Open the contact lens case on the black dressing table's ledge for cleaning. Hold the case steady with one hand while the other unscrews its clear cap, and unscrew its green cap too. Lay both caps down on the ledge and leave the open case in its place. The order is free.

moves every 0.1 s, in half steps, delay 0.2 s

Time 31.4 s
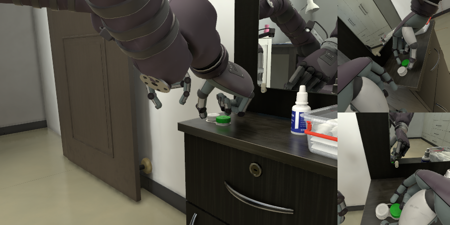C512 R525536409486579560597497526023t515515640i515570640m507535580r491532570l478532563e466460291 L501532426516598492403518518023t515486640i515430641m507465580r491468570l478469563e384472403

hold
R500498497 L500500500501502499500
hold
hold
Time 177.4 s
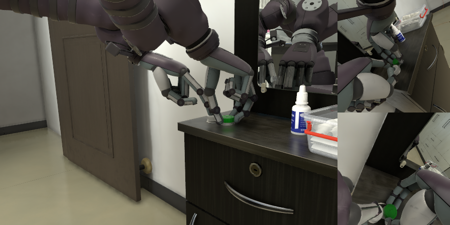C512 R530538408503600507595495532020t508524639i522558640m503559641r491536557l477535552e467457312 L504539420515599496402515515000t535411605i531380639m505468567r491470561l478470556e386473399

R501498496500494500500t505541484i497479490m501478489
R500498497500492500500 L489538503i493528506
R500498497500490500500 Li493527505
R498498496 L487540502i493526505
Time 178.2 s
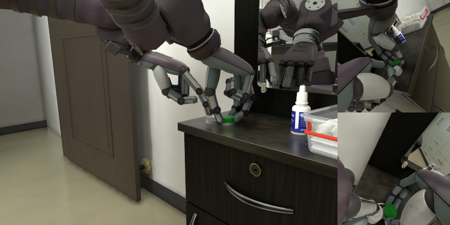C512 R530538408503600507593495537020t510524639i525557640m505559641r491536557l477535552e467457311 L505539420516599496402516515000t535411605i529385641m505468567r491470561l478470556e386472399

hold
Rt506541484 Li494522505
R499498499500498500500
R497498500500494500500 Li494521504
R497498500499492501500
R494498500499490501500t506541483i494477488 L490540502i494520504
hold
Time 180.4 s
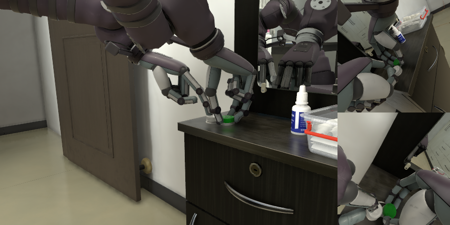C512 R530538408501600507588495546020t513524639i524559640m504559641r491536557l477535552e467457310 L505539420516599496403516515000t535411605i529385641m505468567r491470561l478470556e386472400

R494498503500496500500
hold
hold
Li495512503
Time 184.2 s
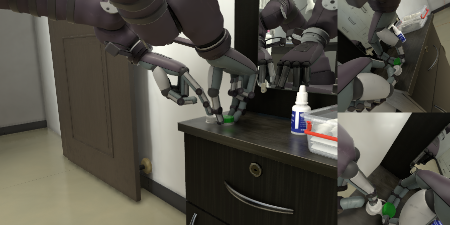C512 R530538407501600507577495563021t514525639i521562641m507560641r491536557l477535552e467457307 L504539421516599496402517515000t535411605i530383641m505468567r491470561l478470556e386472400

Rt514538484i498475490m498479489
Rt514522491i500492499m497482492 Li498512504
Li498518506
Rt511520490m496480489 Li497520507
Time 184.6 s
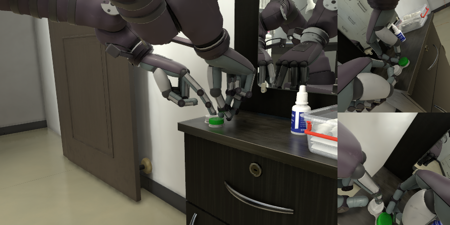C512 R529538408500600507575495566000t506547632i519538631m510553639r491536557l477535552e467457306 L505540421516599496402516514000t535411605i529375637m505468567r491470561l478470556e387473399

Ri500498499m499479488 L489532498i497520507
Rt511523488i499494498m500475486
Rt510523489m500475487 Li497521507
R497498500i499495499 L500498500500500500500i497522507
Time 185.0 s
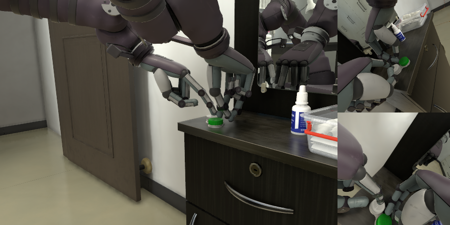C512 R529537408500600508574495567000t509548633i520537633m506554641r491536557l477535552e467457306 L505540420515599496402515514000t535411605i530374637m505468567r491470561l478470556e387473399

Rt509522489 Li497523507
Rt508517491i500499500m497478488r500500501 L497500500i497522507
Rt508514493i500499501m498478490l500500501 Li497519505
R500496500t507513493i500500501m495480490r500500502 Li498514504
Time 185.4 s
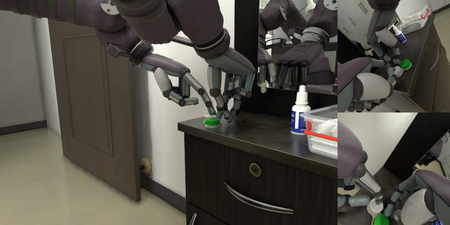C512 R529538408499600507575495567000t510549634i520534633m507553642r491536557l477535552e467457306 L506539420518598496403518514000t535411605i529383640m505468567r491470561l478470556e386472400

Rt505509495i501501502m494483492r500501499l499501499 Li498511503
Rt506502499i502504503m500487494r500501497l499501498
Rt502492503i502506504m503497499 Li499510503
Rt500487504i503508504m501500500r500501499l500501499 Li499509502
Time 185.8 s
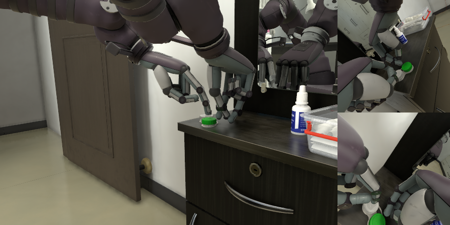C512 R529538408500600507574495567000t514551633i522536636m504545640r491537558l477536552e467457306 L506538421518598496403519514000t535411605i528391643m505468567r491470561l478470556e386472400

R497490500t499487503i503508504m501500500r500499503l501499502 Li499508502
R497480500r500498504l501498503
R497472500t498483504i505511505m500505501r500497505l501498504 Li500505502
R499472499t497474505i506521506m501515502r500498506l500498505 Li500504501
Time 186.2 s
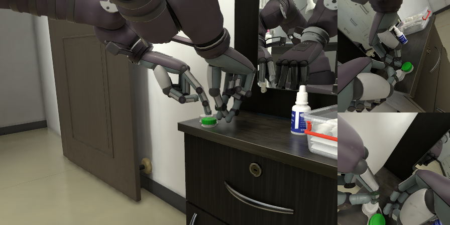C512 R529537408500600507574495567000t515549633i522538637m505546641r491537556l477536551e467457306 L505538421518598496403518514000t535411605i528391643m505468567r491470561l478470556e386472400

R496478499500510500500t497466504i505524505m501523502r500499508l500498506 Li500503501
R491488498500520500500t497465504i505525504m501523502r500499507l500499506 Li500503501
R487494496500530500500t500484500i501514500r500498506l500499505 Li500501500
R484498497500534500500t501495501i499508500m500503499 Li500501500
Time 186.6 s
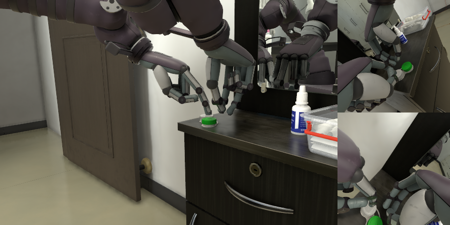C512 R529533408500600508575495566013t513529637i527555642m506559642r491534564l478533557e465455306 L505538421518598496403518514000t535411605i529390643m505468567r491470561l478470556e386472400

R484498494500536500500t501500501i497504499l500499502 Li500501500
R483498495499536501500t501501501 L497506497i500498499
R483498495499536501500t501501501i498500499 L497502497503500506500
R483498495499536501500t501501501m500499499 L497498497504500504500i500499500
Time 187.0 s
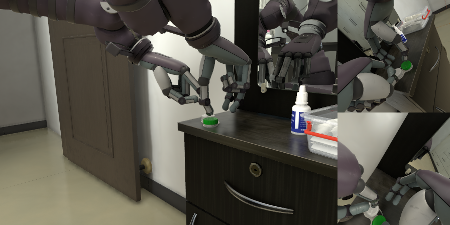C512 R527533407501600508585495552041t513513637i527569642m506569642r491532570l478532562e463452308 L505539421517598496403518514000t535411605i529386641m505468567r491470561l478470556e386472400

R483498495500536500500e501500514 L496494496
R483498495500536500500t500501501 L497494497
R483500495500534500500i499500500 L497494497
R484498497500532500500t501501501i499499500
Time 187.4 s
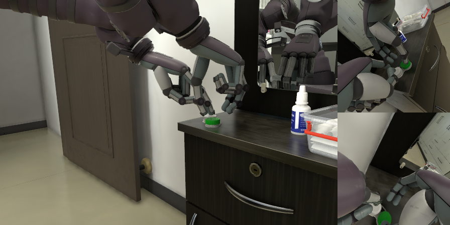C512 R524533406501600507595496531039t514515638i525568641m506568641r491532570l478532563e462450311 L505539421516599497402516514000t535411605i529382640m505468567r491470561l478470556e386472399

R487498496499528501500
R489498498499524501500
R491498498500516500500
Li501500500
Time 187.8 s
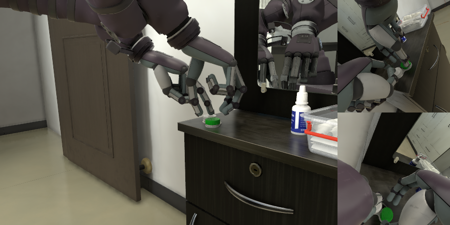C512 R522533406502600507599497516038t515516639i524568641m506568641r491532570l478532563e461450313 L505538420515599498402516514000t535411605i529383641m505468567r491470561l478470556e386472398

hold
hold
Li500500499
hold
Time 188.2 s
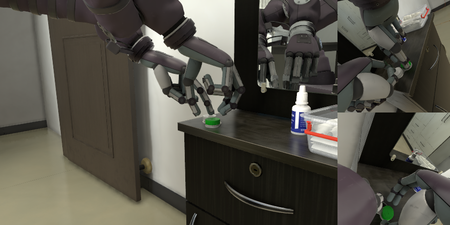C512 R521533406503600507600497509037t515516639i524568641m506568641r491532570l478532563e461450314 L505538420515599498402515514000t535411605i530383640m505468567r491470561l478470556e386471398

hold
hold
R499496499
hold
R497496497
hold
hold
R499498499
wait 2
R501498499 L497496500
R503500497499500501500 L497492500
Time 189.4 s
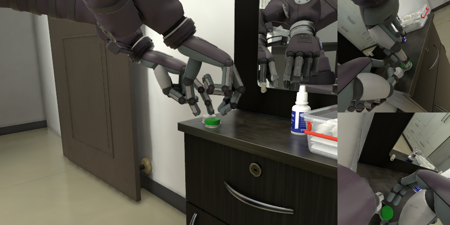C512 R521533405503600507600497509037t515516639i524568641m506568641r491532570l478532563e461449314 L505538420515599498402515514000t535411605i530383640m505468567r491470561l478470556e386472398

R506504497 L497490500
R505510494 L497488500
R504516496500502500500 L499490499
R503520497 L499492499
R501520499
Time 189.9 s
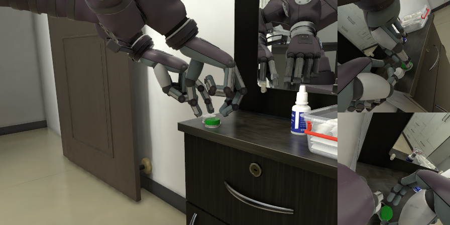C512 R522534405502600506600498509037t515516639i524568641m506568641r491532570l478532563e462450314 L505537420515599498402515514000t535411605i530383640m505468567r491470561l478470556e386471398

R500516500
hold
hold
hold
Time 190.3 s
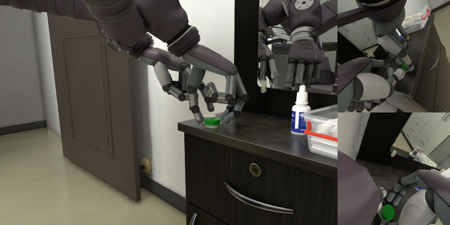C512 R523537404502600506600498508037t515516639i524568641m506568641r491532570l478532563e463451314 L505537420515599498402515514000t535411605i530383640m505468567r491470561l478470556e386471398

Rt500505500i500494500m500495500
hold
Ri500494500m500495500
Rt500504500i500496500m500495500
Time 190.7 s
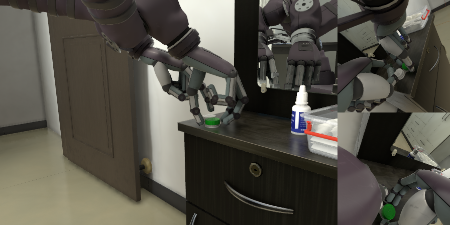C512 R523538404502600506600498508030t515519640i524563641m506565641r491532570l478532563e463452314 L505537420515599498402515514000t535411605i530383640m505468567r491470561l478470556e386471398

Rt500499500i500499500m500499500
Rt500505499i499497499m500498499r500500499l500500499
Rt501511498i499494498m500496498r500500496l500500497
Rt501516497i499492497m500494497
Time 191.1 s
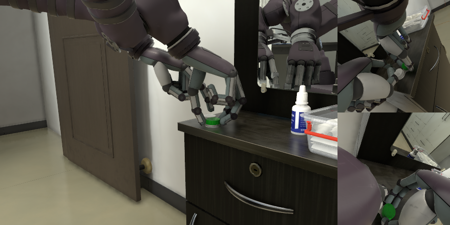C512 R523538404502600506600498508027t515520640i524561641m506561641r491532570l478532563e463452314 L505537420515599498402515514000t535411605i530383640m505468567r491470561l478470556e386471398

Rt501514497r500500496l500501497
Rt501515497i498490497m500493498r500501496l500501497
Rl500501497
Rr500501497l500501497
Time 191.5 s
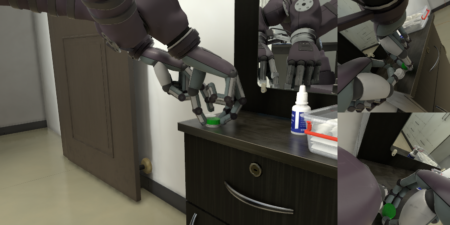C512 R523538404502600506600498508023t515523639i524560641m506560640r491532565l478532559e463452314 L505537420515599498402515514000t535411605i530383640m505468567r491470561l478470556e386471398

Rr500501497l500501497
hold
R500498500500498500500i499491497r500501497l500501497
R504498501500490500500 L500496500
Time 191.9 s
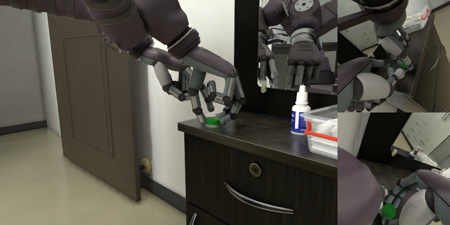C512 R523538404502600506600498508023t515522639i524560641m506560640r491534561l478534555e463452314 L505537420515599498402515514000t535411605i530383640m505468567r491470561l478470556e386471398

R511498502500482500500r500501498 L503494500
R519498503500474500500m499493497r500502499l499501499 L507494501
R524498503500470500500 L508496500
R527498503500466500500 L508498500
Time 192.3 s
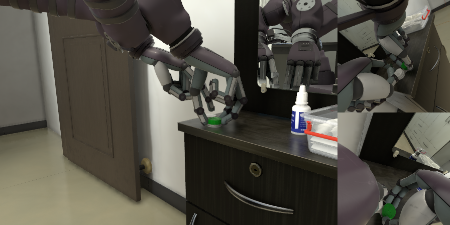C512 R524538405501600506599498516023t515522639i524559641m506560640r491535558l477535553e463452313 L506536420515599498402515514000t535411605i530383640m505468567r491470561l478470556e387472398

R527498503500466500500 L507498501
R527498506501464499500e516520485 L506502500
R526498504501466499500 L504502501501498499500
R522498506501472499500 L503504500
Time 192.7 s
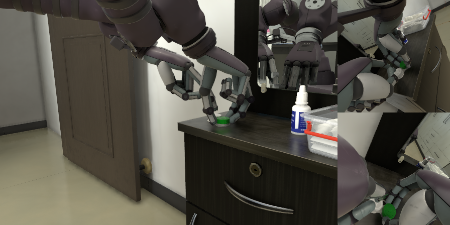C512 R528538405500600506595498532022t515522640i524559641m506560640r491536558l477535552e464453312 L507536421515599498402515514000t535411605i530383640m505468567r491470561l478470556e388474397

R517498502500480500500 L503506500
R509498502500488500500 L500510500
L500512500
L496510502
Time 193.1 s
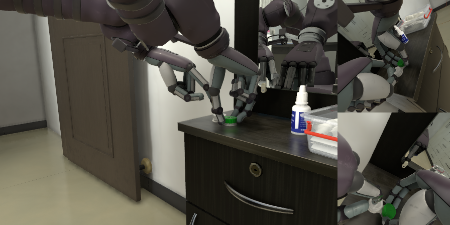C512 R532538406499600506589498546022t515522640i524559641m506560640r491536558l477535552e466456310 L508537421516599498402516514000t535411605i530383640m505468567r491470561l478470556e389475397

L494510500
L492512500i499502501
Rt501510498i499495498m500496498 L492512500
Rt500502500i500499500m500499500 L492512500i499502502
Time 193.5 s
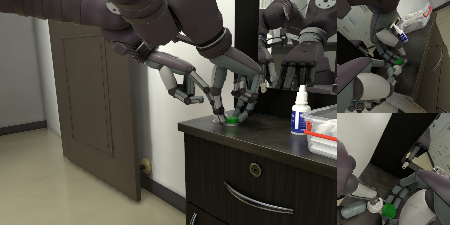C512 R532538406499600506588498547022t515522640i524559641m506559640r491536558l477535552e467456310 L508539421516599498402516514000t535411605i530381639m505468567r491470561l478470556e389475397

Rt500498500i500502500m500502500 L493512499
Rt500496500i500504500m500504500 Li499504502
Ri500504500m500504500
Rm500503500
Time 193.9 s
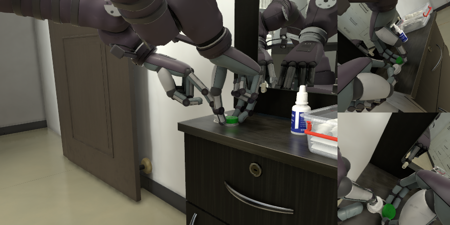C512 R532538406499600506588498547026t515520640i524561641m506561640r491536558l477535552e467456310 L507540421518598498403518514000t535411605i530378639m505468567r491470561l478470556e388474398

Ri500502500 Li498507503
R497498500500506500500i500502500r500499502l500499502 L496508499i498508503
R497498500500510500500m500501500r500498506l501498505 Li498509503
R497498500500512500500t500501500r500498506l501497507 Li498509503
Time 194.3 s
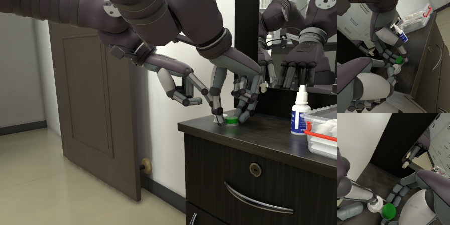C512 R532538406499600506588498547032t515518640i524565641m506564640r491536558l477535552e467456310 L507540421518598498403518514000t535411605i530379639m505468567r491470561l478470556e387474399

R497496500500512500500i499500500r500499507l501498507 Li498509504
Rr500498506l500499505 Li498510504
Rr500498505
R499498499 Li498509503
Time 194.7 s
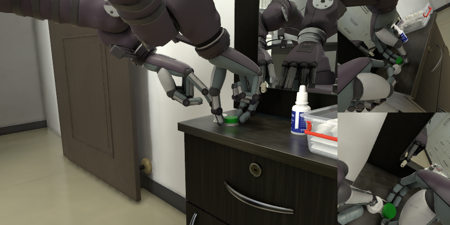C512 R532538406499600506591498541032t515518640i524566641m506565640r491534566l478532560e466456311 L508540421518598498403518514000t535411605i530380639m505468567r491470561l478470556e387474399

Rl500500501 Li498509503
Li498510503
hold
R500498500500496500500 Li499511503
R500498500500490500500t500504500i500496500m501497501
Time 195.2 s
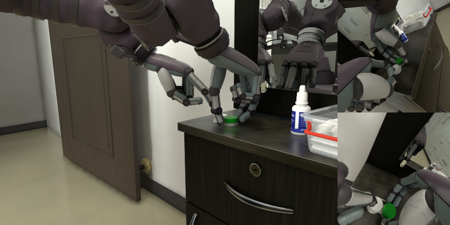C512 R532538406499600506591498540032t515519640i523565641m506565640r491532570l478532562e466456311 L508540421518598498403518514000t535411605i529381640m505468567r491470561l478470556e387474399

R500496500500490500500t500505500i500495500m501496501
Rt500505500i500495500m500495500
Rt500499500i500498500m500494500
Rt500499500i500500499m500494500 Li500509503
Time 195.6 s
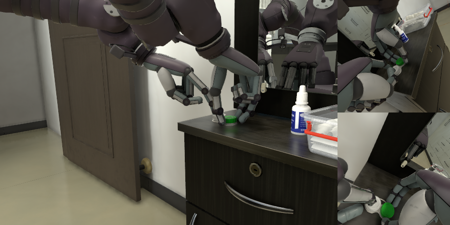C512 R532538406499600506590498544027t515521640i524562641m507562641r491532570l478532562e466456311 L508540421519598498403519513000t535411605i529383640m505468567r491470561l478470556e387474399

Rm500495500
Rt500506499i500497499m500498499
Rt501519496i499491498m499493496r500501498l500500498 Li500508503
Rt502528492i498487496m499489494r500500496l500500497 Li499508503
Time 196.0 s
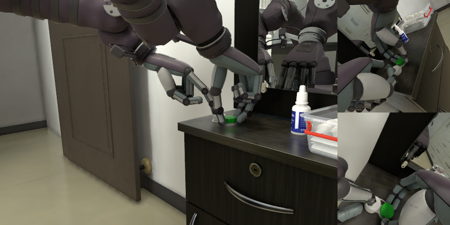C512 R532538406499600506589498545026t515519640i524562640m506557641r491532570l478532562e466456311 L508540421519598498403519513000t535411605i529383640m505468567r491470561l478470556e387474399

Rt503530490i497485494m499487493r500500496
Rt504531490i497483493m500486493r500501496l500501497 Li499507503
Rt504530490i497482493r500501496l500501497
Rl500501497
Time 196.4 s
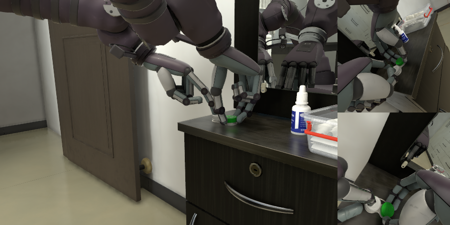C512 R532538406499600506589498545020t514524639i523561641m505556640r491532566l478532560e466456311 L508539421519598498403519513000t535411605i530383640m505468567r491470561l478470556e387474399

Rm499487494r500501497l500501497
Rr500501497l500501497 Li499506502
hold
Rm500488494r500501497l500501497 L498512496
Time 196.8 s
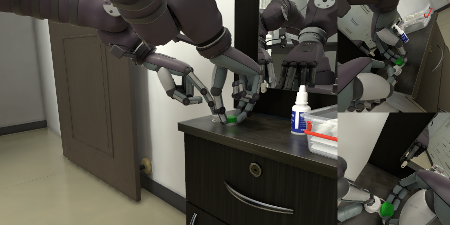C512 R532538406499600506589498545020t514524639i524561641m506556640r491534561l477534556e466456311 L508539421519598498403519513000t535411605i529383641m505468567r491470561l478470556e387474399

hold
L501512496
Rr500502499l500501499 L501514496i500505501
L501514496
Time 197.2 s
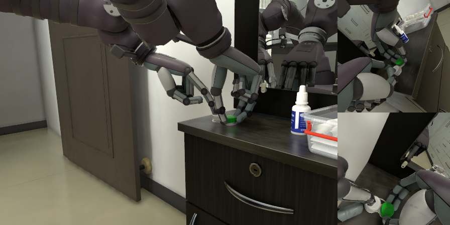C512 R532538406499600506589498545020t514524639i524561641m505556640r491535558l477535553e466456311 L508539421519598498403519513000t535411605i529384641m505468567r491470561l478470556e387474399

hold
Li499503501
R497498500t504533488i497479492m500486493
Rt505537485i496477490m500484491 L497514494
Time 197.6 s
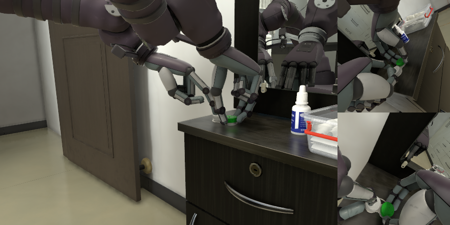C512 R532538406499600506589498545020t514524639i524561641m505556640r491537557l477536552e466456311 L509539421519598498403519514000t535411605i530386641m505468567r491470561l478470556e388475398

Rt505541483i496475489m500482491 Li499502501
Li499501501
hold
Rt509537484i495474488m498488493 Li500501501
Rt509531486i496479492m498487494 Li502501500
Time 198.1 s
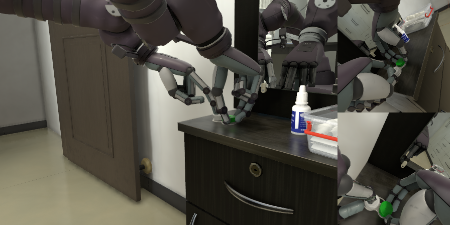C512 R533538406499600506590498544014t512527638i525561640m507552638r491537557l477536552e466456310 L509539421519598498403519513000t535411605i528384641m505468567r491470561l478470556e388475398

Rt506526488i497489497
Rt502489505i501510506m500504504r500499502l500499502
Rt501496504m496497502r500495513l500496511 Li502505502
R500492500t502504501i501500501m496496500r500496511l500496510
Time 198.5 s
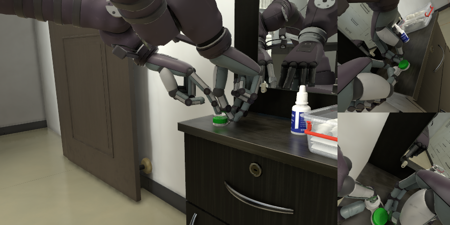C512 R532538406499600506589498545000t514542635i522545637m510549638r491537557l477536552e466456310 L509540421518598498403518513000t535411605i528381639m505468567r491470561l478470556e388476398

R503482500t503517494i498490496m498491495r500498506l500499505
R504474498t502511495i498493497m500496496 Li501506503
R503470497t501493500i500507500m501508499r500500501l501500500 Li500507503
R499476499500504500500t500478502i502517501m501518501r500500502l500499502 Li499508503
